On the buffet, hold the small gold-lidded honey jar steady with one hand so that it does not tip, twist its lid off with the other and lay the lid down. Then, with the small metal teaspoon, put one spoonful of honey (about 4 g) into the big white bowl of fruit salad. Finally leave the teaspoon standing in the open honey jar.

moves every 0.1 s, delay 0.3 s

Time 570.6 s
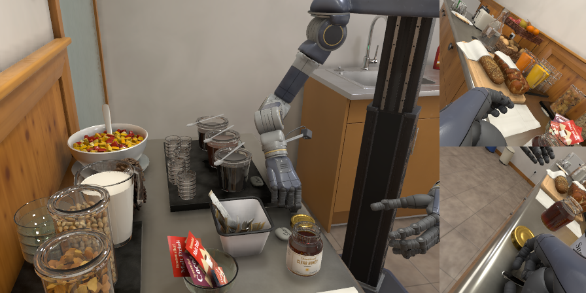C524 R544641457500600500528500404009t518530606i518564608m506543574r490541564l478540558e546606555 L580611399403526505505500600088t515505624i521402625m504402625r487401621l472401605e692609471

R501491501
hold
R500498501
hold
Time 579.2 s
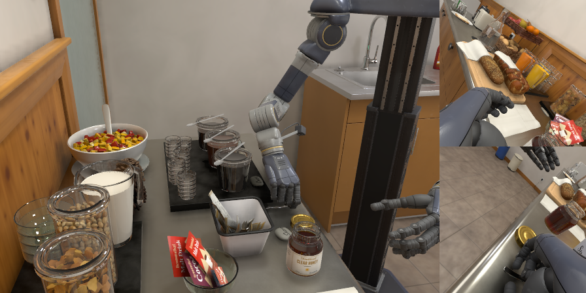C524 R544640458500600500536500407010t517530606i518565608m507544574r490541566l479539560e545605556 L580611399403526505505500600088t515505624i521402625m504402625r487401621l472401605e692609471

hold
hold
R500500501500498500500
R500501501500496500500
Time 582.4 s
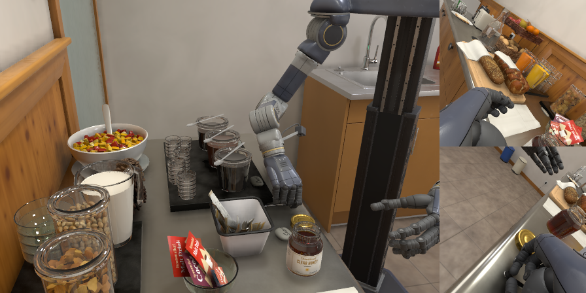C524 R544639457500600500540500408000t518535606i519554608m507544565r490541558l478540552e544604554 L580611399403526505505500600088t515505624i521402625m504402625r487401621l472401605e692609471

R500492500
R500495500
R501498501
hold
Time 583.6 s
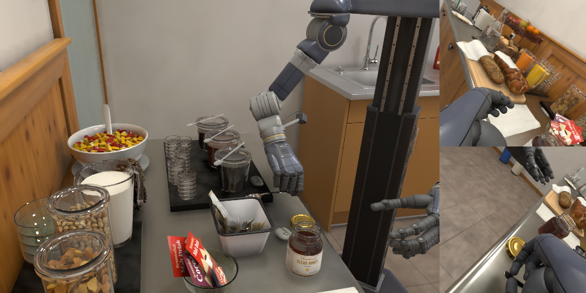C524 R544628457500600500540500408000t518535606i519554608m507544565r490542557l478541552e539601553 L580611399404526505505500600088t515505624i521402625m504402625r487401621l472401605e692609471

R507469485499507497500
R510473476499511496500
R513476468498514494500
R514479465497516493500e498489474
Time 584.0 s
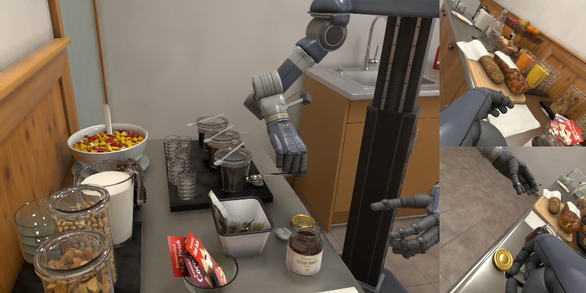C524 R546613454502600499535498406000t518535606i519554608m507544565r490542557l478541552e533596547 L580611399403526505505500600088t515505624i521402625m504402625r487401621l472401605e692609471

R513481465496516493500
R511483467497514491500
R509486470497512489500
R506489472496511488500
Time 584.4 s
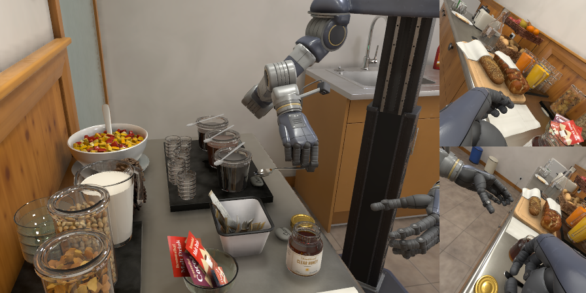C524 R551604438511599493512492401000t518535606i519554608m507544565r490542557l478541552e532591535 L580611399403526505505500600088t515505624i521402625m504402625r487401621l472401605e692609471

R505491474496510487500
R504491474497509486500
R504492474497509487500
R504492475496509487500t500503499i501495497m500501500
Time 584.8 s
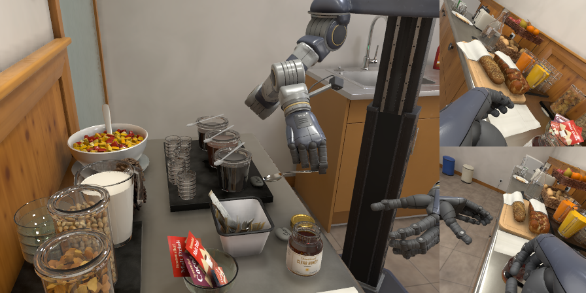C524 R554598424527595486493487401000t518535606i519554608m507544565r490542557l478541552e535589527 L580611399403526505505500600088t515505624i521402625m504402625r487401621l472401605e692609471

R504492475496510486500
R504492475497510486500
R504493475497509487500
R504493475497509487500
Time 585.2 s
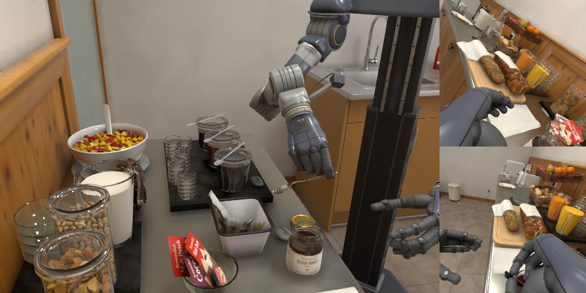C524 R556595412544586476477485404000t518535607i519554608m507545564r490542557l478541552e538588521 L580611399403526505505500600088t515505624i521402625m504402625r487401621l472401605e692609471

R505492475497509487500
R504492477497509488500
R504494481497508489500e506496491
R503496487497506492500
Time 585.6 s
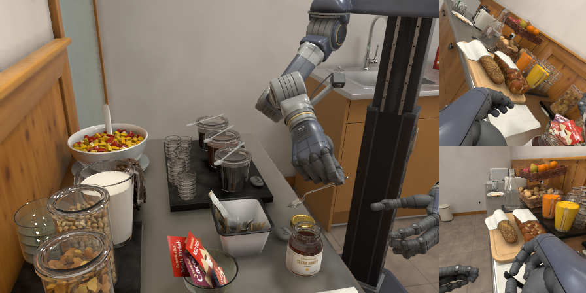C524 R558591400557575465461487409000t518535607i519554608m507545565r490542557l478541552e542587515 L580611399403526505505500600088t515505624i521402625m504402625r487401621l472401605e692609471

R502497492498503495500
R500498497499502498500
R500498500
hold
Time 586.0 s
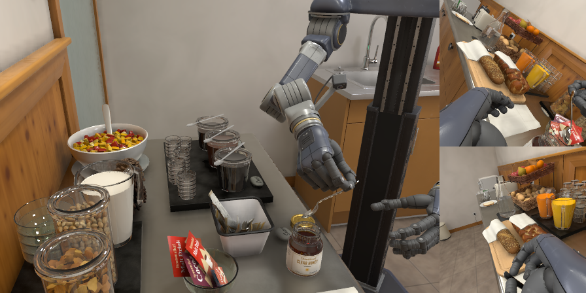C524 R560589392562566458452489413000t518535607i519554608m507545565r490542557l478541552e544586512 L580611399403526505505500600088t515505624i521402625m504402625r487401621l472401605e692609471

hold
R499503502500499498500
R496508502500498495500
R493515503501496492500
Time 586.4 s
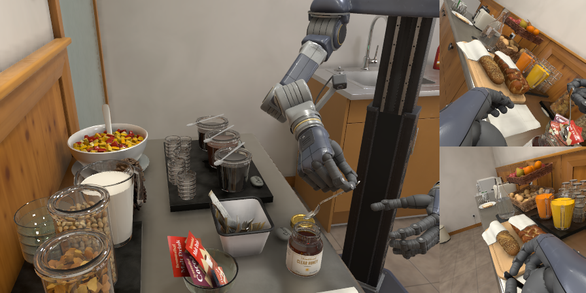C524 R560589392562565457451489413000t518535607i519554608m507545565r490542557l478541552e544586511 L580611399403526505505500600088t515505624i521402625m504402625r487401621l472401605e692609471

R492520504501495490500
R492521504500495489500
R492521505499496489500
R492519505498498490500
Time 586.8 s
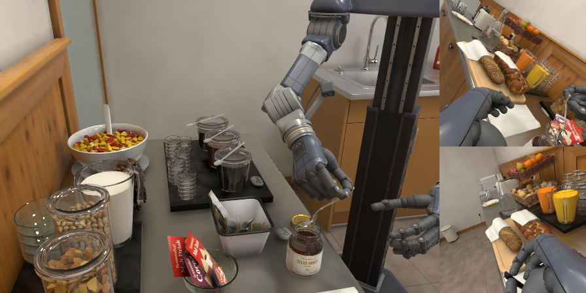C524 R557595393571558461455495411000t518535607i519554608m507545565r490542557l478541552e545587512 L580611399403526505505500600088t515505624i521402625m504402625r487401621l472401605e692609471

R492516505497499492500
R494511505497499494500
R497507504
R501505501502500504500
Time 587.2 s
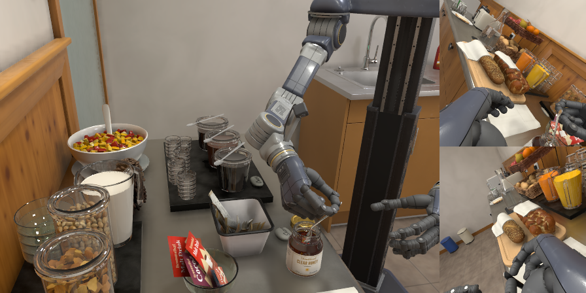C524 R554603394581546463459499409000t518535607i519554608m507545565r490542557l478541552e548589512 L580611399403526505505500600088t515505624i521402625m504402625r487401621l472401605e692609471

R505505499506500511500
R507505498508500516500
R508505498508500517500
R509503497508500517500
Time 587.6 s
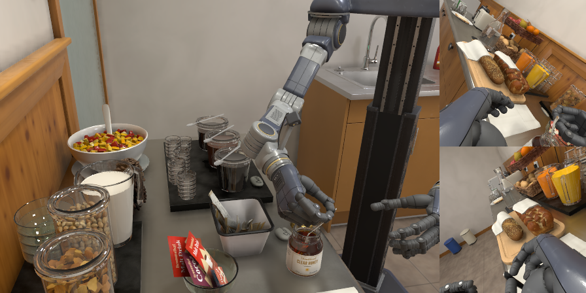C524 R554606394579551465459500409000t518535607i519554608m507545565r490542557l478541552e547589511 L580611399403526505505500600088t515505624i521402625m504402625r487401621l472401605e692609471

R510503497508500516500e496486490
R509501497506500512500e497487491
R507500498505500510500
R507501498505500510500
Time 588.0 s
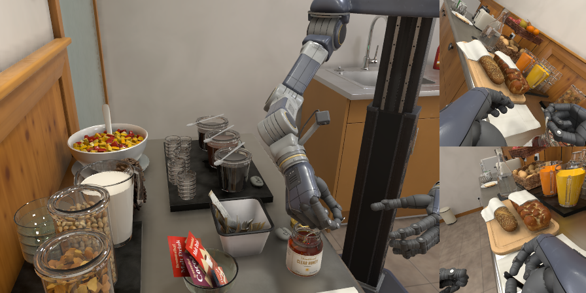C524 R557609393563573473459501409000t518534607i519554608m507545565r490542557l478541552e546584509 L580611399403526505505500600088t515505624i521402625m504402625r487401621l472401605e692609471

R508502498505500512500
R509504498506500513500
R509504498507500514500
R509504498507500513500
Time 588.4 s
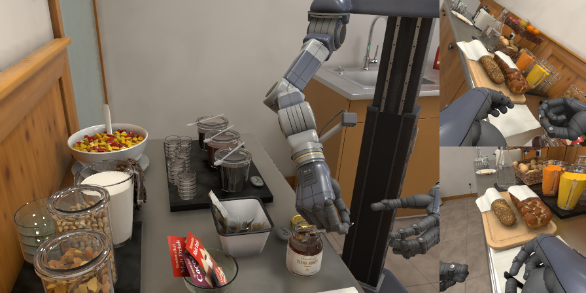C524 R560611391551584479458502409000t518535607i519554608m507545565r490542557l478541552e546580505 L580611399403526505505500600088t515505624i521402625m504402625r487401621l472401605e692609471

R509504497506500511500
R508504497505500510500
R508503498505500510500
R506502499505500510500
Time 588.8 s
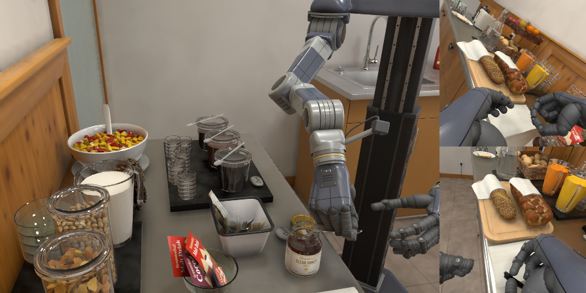C524 R563613390534593488458504409000t518534607i520554608m507545565r490542557l478541552e549574499 L580611399403526505505500600088t515505624i521402625m504402625r487401621l472401605e692609471

R504503500505500511500
R504504500505500512500
R505505500507499514500
R503506501508499515500
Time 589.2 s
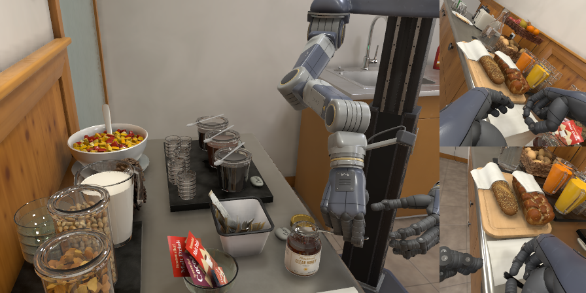C524 R565615389519598496457505410000t518534607i520554608m507545565r490542557l478541552e555569493 L580611399403526505505500600088t515505624i521402625m504402625r487401621l472401605e692609471

R501506501508500516500
R500503502506500513500
R500498502504500509500
R499495503502500506500
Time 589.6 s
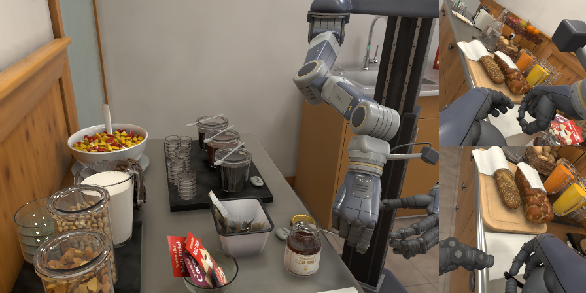C524 R565618389497600508456506410000t518534607i520554608m507545565r490542557l478541552e566562487 L581611398403526505505500600088t515505624i521402625m504402625r487401621l472401605e692609471

R500493503501500503500
R499495503
hold
hold
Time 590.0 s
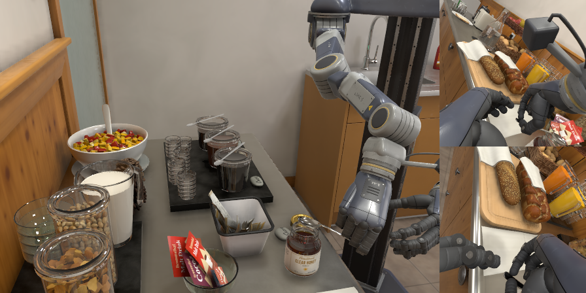C524 R565617389488598513456506411000t518534607i520553608m507545565r490542557l478541552e572559485 L581611399403526505505500600088t515505624i521402625m504402625r487401621l472401605e692609471

hold
hold
hold
hold
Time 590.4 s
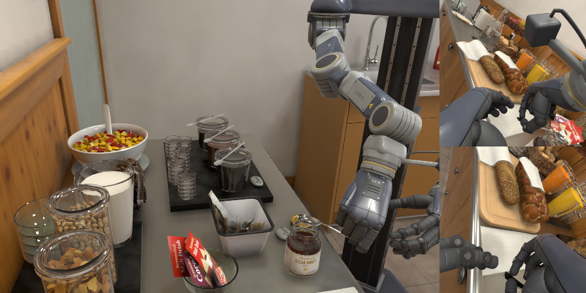C524 R565616389488598513456506411000t518534607i520553608m507545565r490542557l478541552e572559485 L580611399403526505505500600088t515505624i521402625m504402625r487401621l472401605e692609471

R499499504
hold
hold
hold
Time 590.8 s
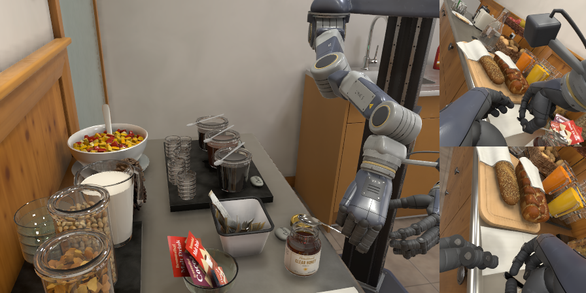C524 R565616389488598513456506411000t518534607i520553608m507545565r490542557l478541552e571559485 L581611399403526505505500600088t515505624i521402625m504402625r487401621l472401605e692609471

R500495502498500498500
R499491502496500495500
R498488503494500490500
R497486504493501487500e471508511
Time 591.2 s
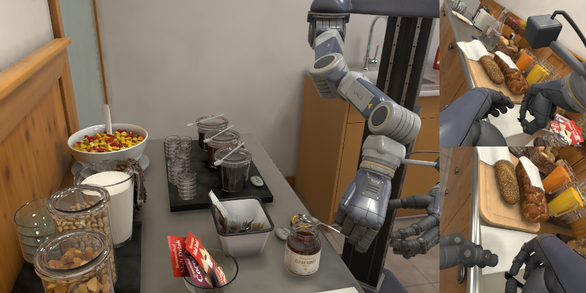C524 R565616389489599512456505410000t518534607i520553608m507545565r490542557l478541552e569560485 L581611398403526505505500600088t515505624i521402625m504402625r487401621l472401605e692609471

R497483503492501486500e472507513
R498483503491500486500
R497484503491500485500
R496486503492500485500
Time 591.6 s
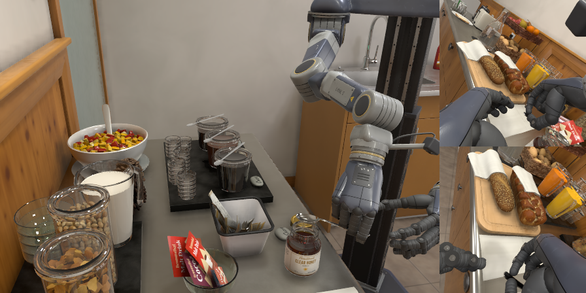C524 R564610389506600501456503410000t518534607i520553608m507545565r490542557l478541552e557564490 L580611399403526505505500600088t515505624i521402625m504402625r487401621l472401605e692609471

R495488504492500485500
R494490504492501485500
R493490504493501485500
R494491505493500486500
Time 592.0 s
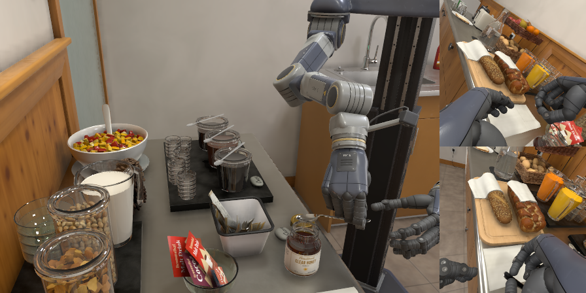C524 R564604389527595488456501410000t518534607i520553608m507545565r490542557l478541552e549570497 L581611399403526505505500600088t515505624i521402625m504402625r487401621l472401605e692609471

R495494505494500489500
R497495503496500492500
hold
R500499501
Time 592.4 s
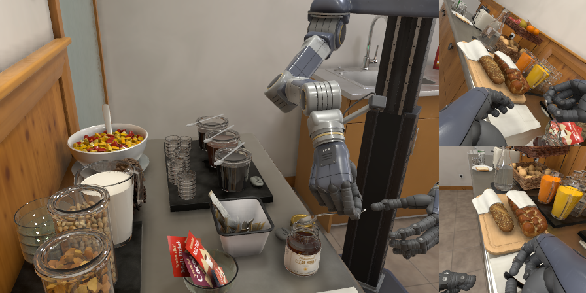C524 R562601390545586478456500410000t518534607i520553608m507545565r490542557l478541552e545576503 L580611399403526505505500600088t515505624i521402625m504402625r487401621l472401605e692609471

hold
hold
R500499502
hold
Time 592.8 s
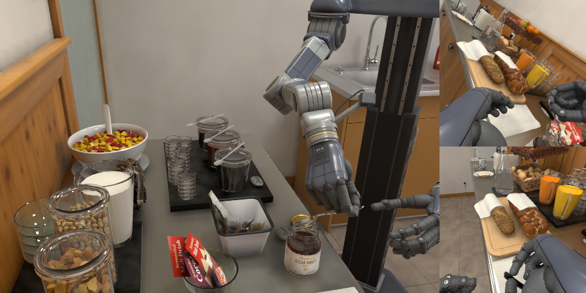C524 R561600390548584477456500410000t518534607i520553608m507545565r490542557l478541552e545576503 L580611399403526505505500600088t515505624i521402625m504402625r487401621l472401605e692609471

R499499502499500498500
R497498503497500495500
R495498504495500492500
R492497505494500488500
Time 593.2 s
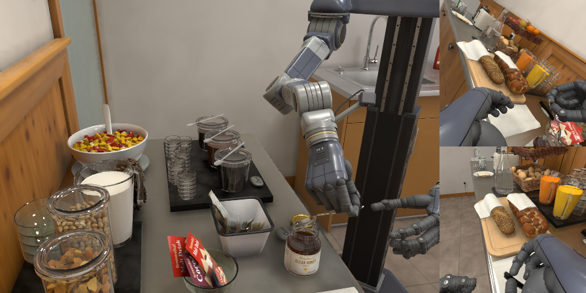C524 R561600390549584476456500410000t518534607i520553608m507545565r490542557l478541552e545577503 L580611399403526505505500600088t515505624i521402625m504402625r487401621l472401605e692609471

R490498506493500485500i500497498e497512512
R490500507492500484500e498513512
R489503507492500485500
R489506507492500485500
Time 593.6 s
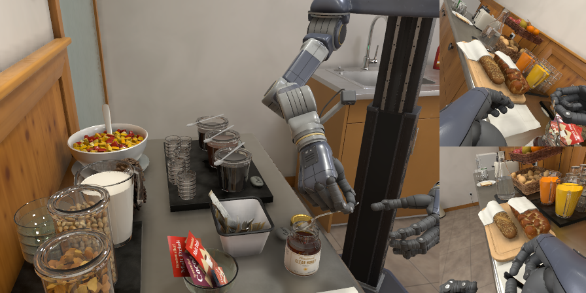C524 R559599392562572469456500410000t518534607i519553608m507545565r490542557l478541552e544582508 L580611399403526505505500600088t515505624i521402625m504402625r487401621l472401605e692609471

R490510506493500487500
R491513506494501489500
R493513505496501491500
R495511504497500494500
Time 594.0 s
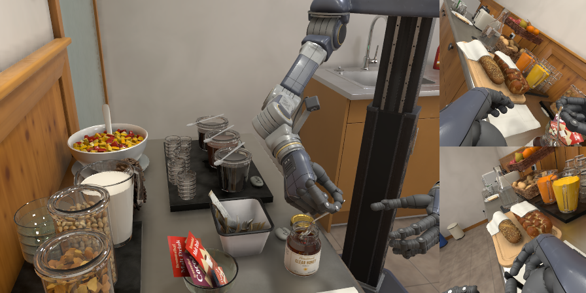C524 R555601394576553462456498410000t518534607i519554608m507545565r490542557l478541552e546588513 L580611399403526505505500600088t515505624i521402625m504402625r487401621l472401605e692609471

R499507502500500500500
R503506501504500508500
R505504499506500513500
R506503499507500514500
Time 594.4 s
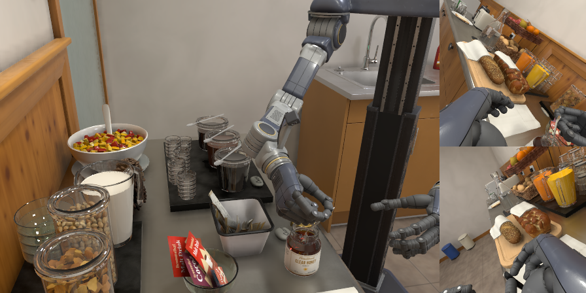C524 R553606395580545459455498411000t518534607i519554608m507545565r490542557l478541552e548591514 L580611399403526505505500600088t515505624i521402625m504402625r487401621l472401605e692609471

R506502499507500513500
R506501499506500511500
R506500498505499509500
R507499498504499509500
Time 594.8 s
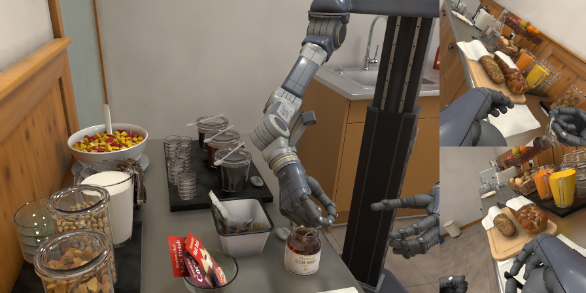C524 R554608394569563465456499410000t518534607i519554608m507545565r490542557l478541552e546588512 L580611399403526505505500600088t515505624i521402625m504402625r487401621l472401605e692609471

R507499499504500509500
R507499499504500508500
R507500498504500509500
R508501498505500511500
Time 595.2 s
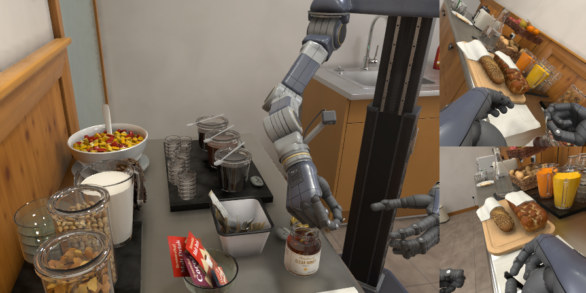C524 R557609393560574470456500410000t518534607i519554608m507545565r490542557l478541552e545585510 L580611399403526505505500600088t515505624i521402625m504402625r487401621l472401605e692609471

R508502498506500512500e501486488
R509503497507500513500e503484486
R509503497507500513500e506484485
R509503497506500512500
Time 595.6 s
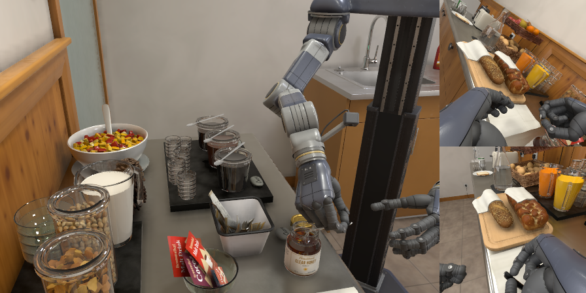C524 R559610391548585477456500410000t518534607i519554608m507545565r490542557l478541552e545580506 L580611399403526505505500600088t515505624i521402625m504402625r487401621l472401605e692609471

R508503498505500511500
R507502498504500510500
R506501499504500509500
R505501500504500508500
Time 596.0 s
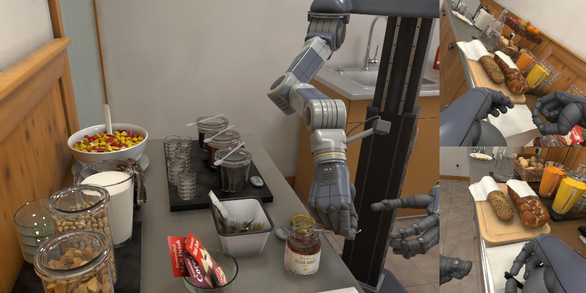C524 R562612390532594485456501410000t518534607i519554607m507545565r490542557l478541552e548574500 L580611399403526505505500600088t515505624i521402625m504402625r487401621l472401605e692609471

R504502500505500510500
R504505500507500513500
R504506500508500516500
R502507501508499517500
